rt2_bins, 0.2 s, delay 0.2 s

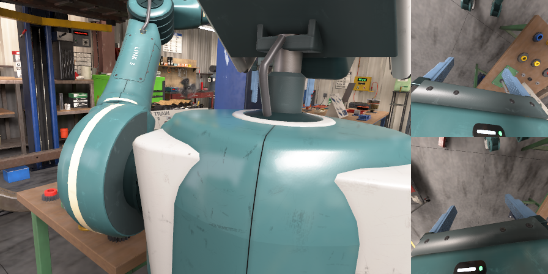R 383 -351 1271, 0 0 -100, 0 100 0, 110. L 415 43 1252, 0 0 -100, 0 100 0, 110. Base. Camera -271 -29 1305, 92 34 -22, 35 -93 4

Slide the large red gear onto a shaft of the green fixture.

0 128 128 128 128 128 128 0 128 128 128 128 128 128 0 151 112 136
